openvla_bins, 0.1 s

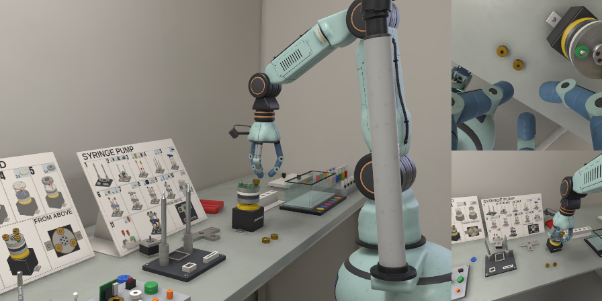R 111 64 1353, -1 99 13, 43 -11 90, 28, tips 0 -22 146, 19 11 146, -19 11 146. Base. Camera 1340, 1 -99 -13

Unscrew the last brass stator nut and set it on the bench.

126 127 138 127 167 134 50 128 128 128 128 128 128 128 128 128 128 128 128
